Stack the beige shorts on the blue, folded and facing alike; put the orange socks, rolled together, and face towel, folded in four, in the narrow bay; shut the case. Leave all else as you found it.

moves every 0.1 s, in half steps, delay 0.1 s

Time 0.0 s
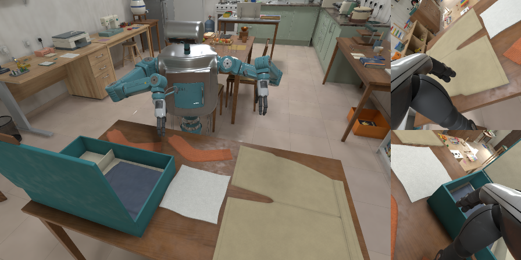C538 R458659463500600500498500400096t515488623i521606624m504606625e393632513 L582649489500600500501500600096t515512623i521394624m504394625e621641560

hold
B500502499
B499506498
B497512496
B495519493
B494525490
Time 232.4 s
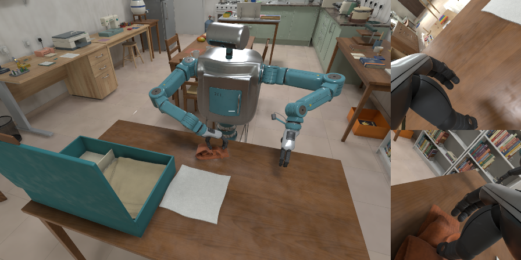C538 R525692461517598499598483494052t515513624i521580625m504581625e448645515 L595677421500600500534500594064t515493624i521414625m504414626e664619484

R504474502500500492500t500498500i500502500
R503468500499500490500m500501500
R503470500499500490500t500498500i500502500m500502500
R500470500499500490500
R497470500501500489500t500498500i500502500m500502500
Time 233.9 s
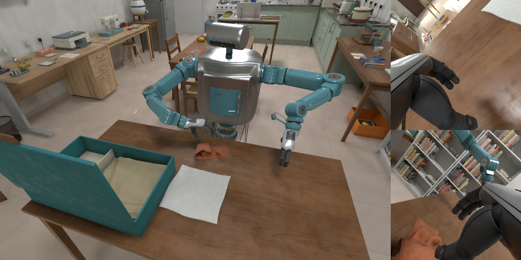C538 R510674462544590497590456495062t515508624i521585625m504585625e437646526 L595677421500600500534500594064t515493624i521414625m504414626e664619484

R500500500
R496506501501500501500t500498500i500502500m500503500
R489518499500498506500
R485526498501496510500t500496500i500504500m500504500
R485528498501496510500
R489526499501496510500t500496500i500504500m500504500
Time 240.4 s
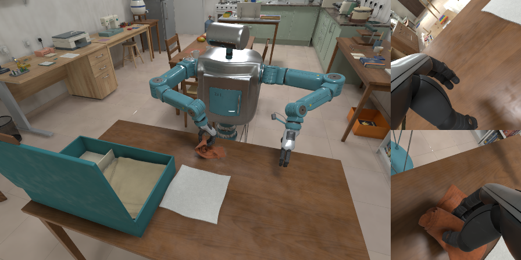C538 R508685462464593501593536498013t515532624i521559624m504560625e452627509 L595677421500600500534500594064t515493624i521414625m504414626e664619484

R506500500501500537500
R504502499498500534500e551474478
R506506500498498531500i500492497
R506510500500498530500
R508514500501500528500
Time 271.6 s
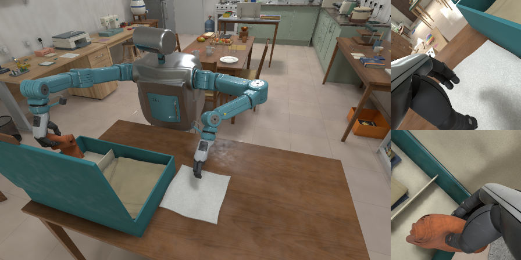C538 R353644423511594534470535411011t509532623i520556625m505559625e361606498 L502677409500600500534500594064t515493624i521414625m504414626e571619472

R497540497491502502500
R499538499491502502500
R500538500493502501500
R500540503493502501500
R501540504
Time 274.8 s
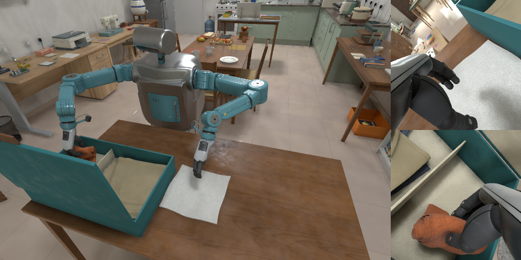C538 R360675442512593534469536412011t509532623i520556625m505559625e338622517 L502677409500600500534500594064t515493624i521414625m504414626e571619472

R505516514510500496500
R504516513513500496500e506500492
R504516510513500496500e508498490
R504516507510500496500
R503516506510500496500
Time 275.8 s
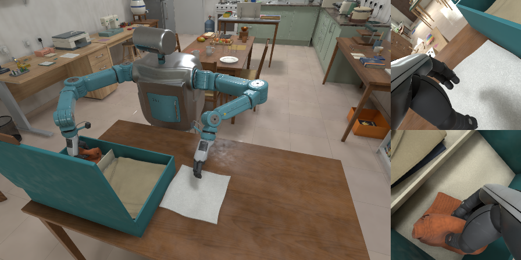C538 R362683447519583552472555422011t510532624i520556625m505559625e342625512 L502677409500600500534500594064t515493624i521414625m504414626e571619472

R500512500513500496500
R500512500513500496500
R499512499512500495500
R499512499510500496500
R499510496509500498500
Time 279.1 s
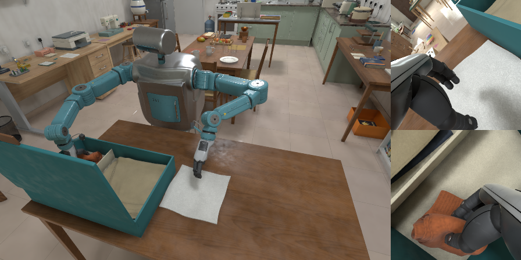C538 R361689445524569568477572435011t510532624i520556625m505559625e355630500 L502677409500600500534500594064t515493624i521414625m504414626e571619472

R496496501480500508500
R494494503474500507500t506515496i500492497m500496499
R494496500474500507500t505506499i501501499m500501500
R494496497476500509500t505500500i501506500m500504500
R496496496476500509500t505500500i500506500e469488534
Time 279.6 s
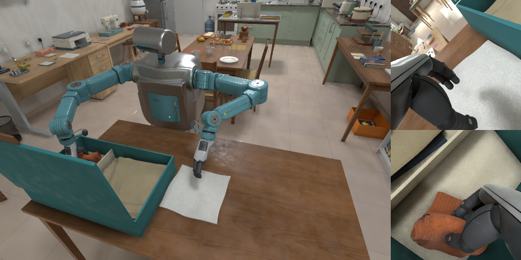C538 R360689444520581556473559424013t511531624i521557625m504560625e345628508 L502677409500600500534500594064t515493624i521414625m504414626e571619472

R496496496476500509500t504497500i500507500m499505500
R497496494476500506500t503497500i500505500
R498496491476500506500t502495500i500507500m499506500
R496496487476500509500t501496500
R495498486476500509500t500494500m500504500
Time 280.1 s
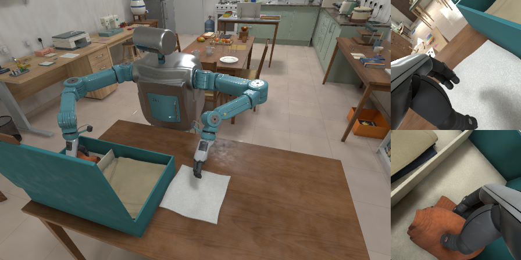C538 R359688442513592536470538413027t516526624i521568625m504568625e339627516 L502677409500600500534500594064t515493624i521414625m504414626e571619472

R494498484477500507500t499496500m501502500
R494498484477500507500t499497500i500502500m501503500
R495498483476500509500t499498500i500502500
R495498486477500507500t499498500i500503500m500503500
R495498486480500505500t499498500
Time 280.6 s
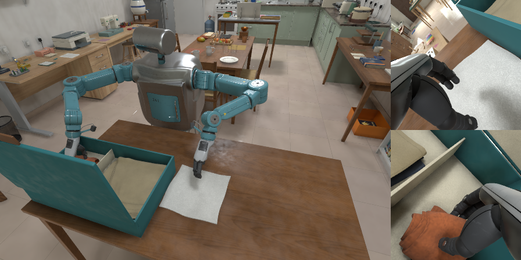C538 R357688437505599515467516407037t516521624i521573625m504573625e335627520 L502677409500600500534500594064t515493624i521414625m504414626e571619472

R494498487481500506500t500497500i500503500m500503500
R496498487481500506500
R498500489481500506500t500497500i500503500m500503500e494500511
R496500490483500505500
R496500490484500506500t500497500i500503500m500503500
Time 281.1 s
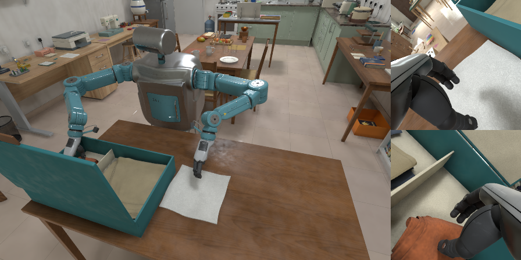C538 R355687433500600498467498406045t515517624i521577625m504577625e334629524 L502677409500600500534500594064t515493624i521414625m504414626e571619472

R496500490486500505500
R496502490486500505500t500498500i500502500m500502500
R498502491487500504500
Rt500499500
hold
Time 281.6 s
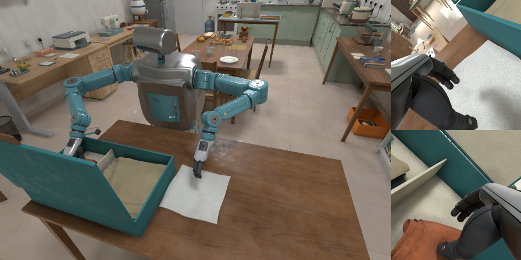C538 R354687430495599485467484407051t515514624i521580625m504580625e333631525 L502677409500600500534500594064t515493624i521414625m504414626e571619472

R500502500499500501500
hold
hold
hold
R499490499501500499500t500499500i500501500
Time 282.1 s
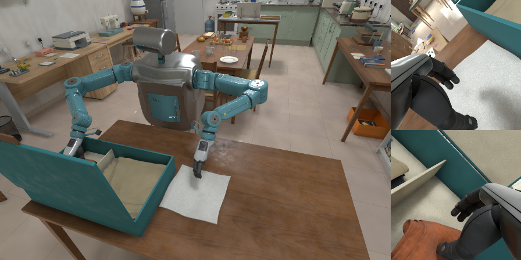C538 R354688430494598483467482407052t515513624i521580625m504580625e333631526 L502677409500600500534500594064t515493624i521414625m504414626e571619472

R499478499504500499500m500501500
R497470497
R499468499503500500500
R499466499503500497500
R500464500504500499500t500498500i500502500m500502500
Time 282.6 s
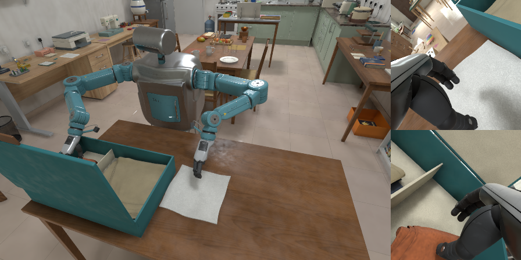C538 R354682429495599486467485407054t515512624i521581625m504581625e333629525 L502677409500600500534500594064t515493624i521414625m504414626e571619472

R501460501507502499500
R508456506510500496500i500502500m500502500e503470494
R511452512512500495500t500498500i500502500m500502500e503466494
R516450518513500496500t500498500i500503500m500502500
R521448524513500496500t500498500m500502500
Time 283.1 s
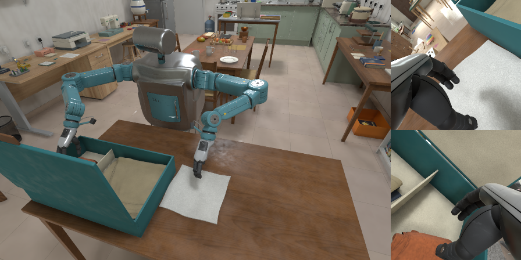C538 R355671431498600492467492406058t515510624i521583625m504583625e333622524 L502677409500600500534500594064t515493624i521414625m504414626e571619472

R521448524512500495500
R515466516507500496500m500501500
hold
hold
R500500500
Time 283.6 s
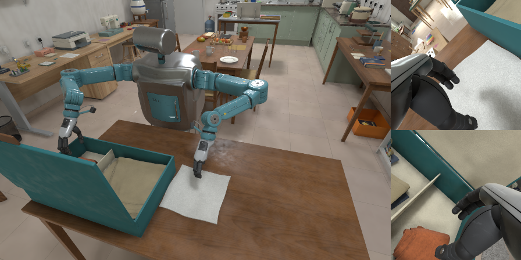C538 R359662436501600500466500406062t515509624i522585625m504585625e333617524 L502677409500600500534500594064t515493624i521414625m504414626e571619472

hold
B499503500
B498509500
B495519500
B493529500
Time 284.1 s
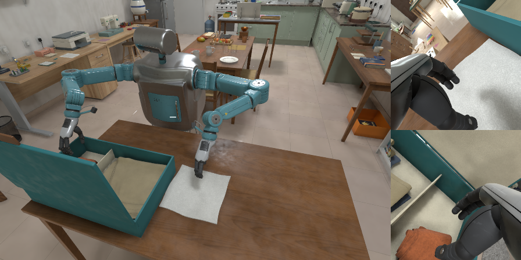C538 R362662436501600500466500406062t515509624i521585625m504585625e335617524 L504677409500600500534500594064t515493624i521414625m504414626e572619472

B491538500
B489545500
B487552500
B486557501
B485561501
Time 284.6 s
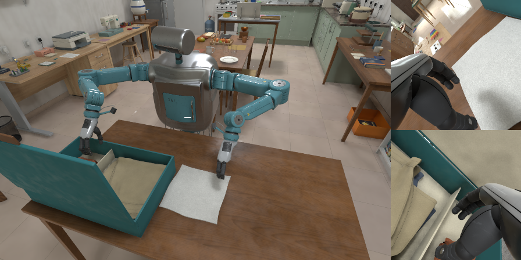C538 R386662433501600500466500406062t515509624i521585625m504585625e357617522 L529677407500600500534500594064t515493624i521414625m504414626e595619470

B484564500
B484565500
B484564500
B485562500
B486559500
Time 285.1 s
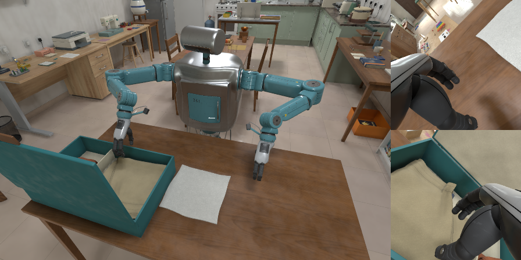C538 R423662429500600500467500406062t515509624i521585625m504585625e393617518 L565677403500600500533500594064t515493624i521414625m504414626e631619467

B487554501
B488547501
R497500500 B490540500
B492531500
B494522500
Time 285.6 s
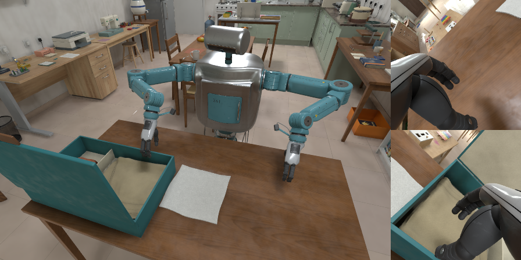C538 R451662426500600500467500406062t515509624i521585625m504585625e423617515 L593677401500600500533500594064t515493624i521414625m504414626e660619464

B497513500
hold
hold
hold
hold
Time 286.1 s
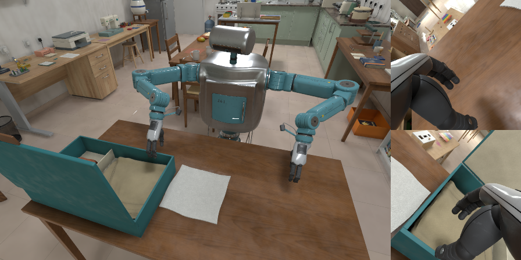C538 R455662426501600500467500406062t515509624i521585625m504585625e429617514 L597677400500600500533500594064t515493624i521414625m504414626e667619463

hold
hold
hold
R518500487 L465496497500502500500t500499500i500501500
R537500475i500499500m500499500 L428492492500504500500
R544502468 L413492490500504500500t500495500i500503500m500502500
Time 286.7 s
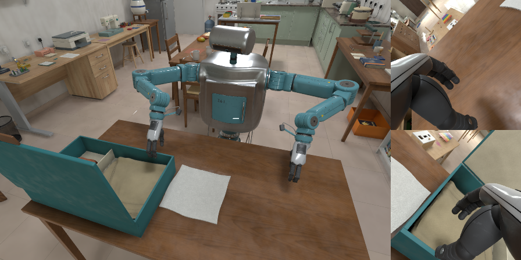C538 R456662425501600500467500406062t515509624i521585625m504585625e430617513 L595676400500600500534500594064t515493624i521414625m504414626e665618462

R541504471t500501500 L414494492500504500500t501500500i499500500m500501500
R538502474 L417494492500506500500t500496500i500503500m500502500e437480452
R535504473t500502500i500499500 L420496492500506500500t500499500i500501500m500501500
R534504475t500501500 L423496492500504500500t499500500
R532506476 L425498492500504500500t500501500m500501500
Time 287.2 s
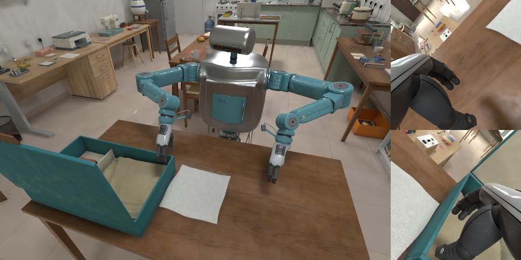C538 R467662417501600500467500406060t515509624i521584625m504584625e437617503 L573675398500600500538500592058t515489624i521417625m504416626e649614448

R527504479m500499500 L427498491499506501500
R524506481 L430498491499506501500t500499500
R521506484t500501500i500499500m500499500 L432500491500504500500t500499500i500501500m500501500
R516508485 L435500491500504500500t500500499i500501500e442494480
R512510486t500505500i500497500m500498500 L435502491500506500500t500496500i500503500m500502500e444496483
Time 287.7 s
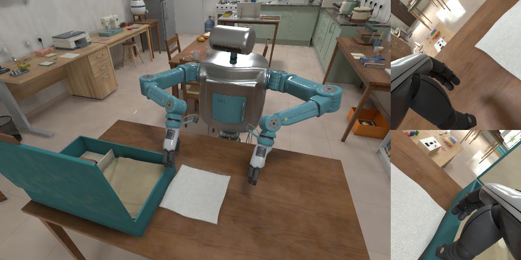C538 R474664412501600500467500406059t515510624i521584625m504584625e442618497 L554674396500600500542500591058t515490624i521417625m504416626e633614441

R509514489t500501500i500499500e510500491 L437504490499506501500t500499500i500501500m500501500e446502485
R508522490t500504500i500497500 L437510490499506501500e445506487
R508526490t500501500i500499500 L437512490499506501500m500501500
R506532492t500499500 L437516490500506500500
R505534490t500499500m500499500 L441518489500506500500t500499500i500501500
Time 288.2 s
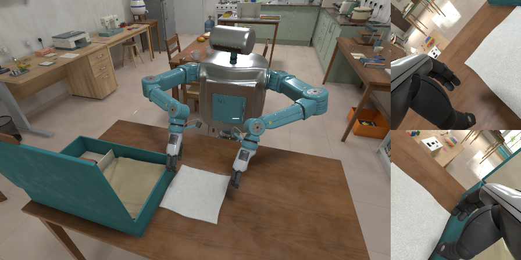C538 R476668409500600500467500406053t515514624i521581625m504582625e445619494 L537676393500600500546500589055t515488624i521418625m504418626e618614437

R506536492 L448520490500506500500
R505538493t500501500i500499500 L455522492499506501500t500499500
R503538494m500499500 L465522494499506501500i500501500m500501500
R500538497 L473522494
R501534499 L483522496500502500500
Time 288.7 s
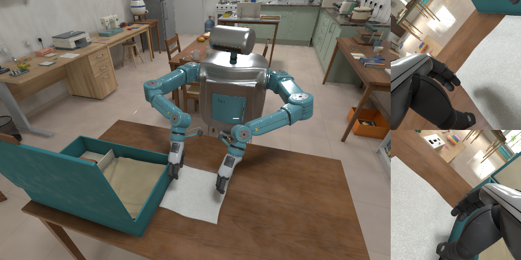C538 R477678407501600500467500406052t515513624i521580625m504581625e447625493 L524681391500600500551500586053t515487624i521419625m504419626e605619436

R500532500 L490522498500502500500
R500532500 L493524498
R500534500e504510496 L494526500e490508501
R500534500 L496530498
R499532499i500501500 L496530498
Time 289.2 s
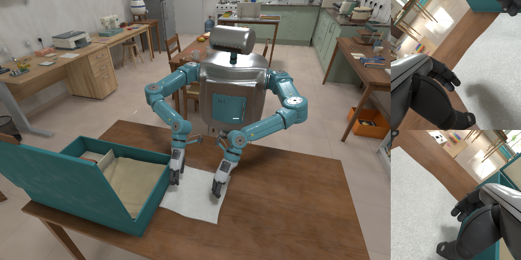C538 R478687407501600500467501406052t515513624i521580625m504581626e448629492 L521688391500600500553499585053t515487624i521420625m504419626e601622436

R500536500 L497530500
R500534500 L497528500
R500520500 L500520500
hold
hold
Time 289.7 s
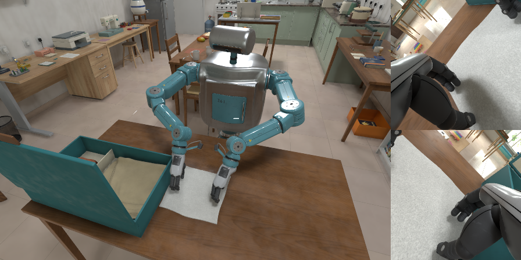C538 R477695406501600500467500406052t515514624i521581625m504580626e449633492 L520695390500600500552499585053t515487624i521420625m504419626e599626436

R500500500
hold
R500502500 L500502500
R500506500 L500506500
R500510500 L499510501
R500512500 L497512500
R499512499 L497512500
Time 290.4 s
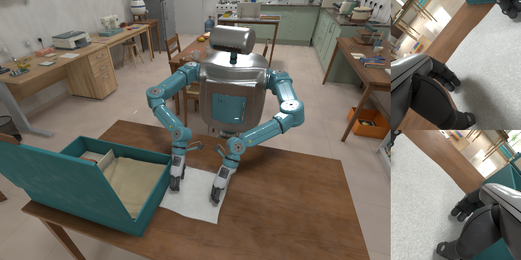C538 R477696407501600500467500406052t515514624i521581625m504580626e449634492 L520696390500600500552500585053t515487624i521420625m504419626e599627436

R499512499 L499512499
R500512500 L500512500
R500512500 L499512501
R500500500 L500500500
Lt500499500
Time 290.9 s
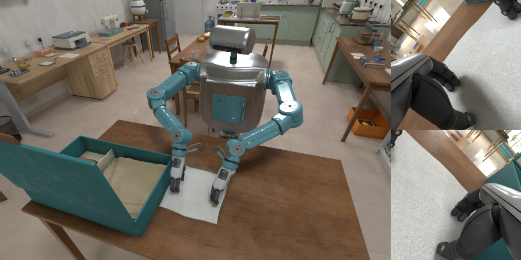C538 R477698406500600500467500406052t515513624i521580625m504580625e449635492 L520698390500600500552500585052t515487624i521420625m504420625e598628437

hold
hold
Lm500499500
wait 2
R500504500t500499500 L500504500
hold
R500506500 L500506500
Rt500501500i500498500m500498500 Lt500498500i500501500m500501500
R500506500t500506500i500496500 L500508500t500494500i500504500m500502500
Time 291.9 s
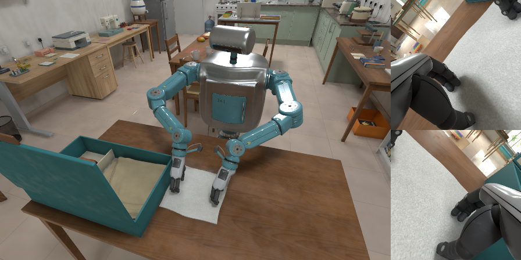C538 R477698406500600500467500406052t515513624i521580625m504580625e449635492 L520698390500600500552500585052t515487624i521420625m504420625e598628437

R500508500501500501500t501514498i500491499m500495499 Lt501486498i500509499m500504499
Rt502522496i499487498m500493498 Lt501479496i500514498m500507499
R500508500t501516497m500493499 Lt501484497m500507499
Rt500506499i500495499 L501508501t500494499i500506499m500505500
R499506501t499497502i500499501m500498501 L501508501t500502502i500501501m500503501
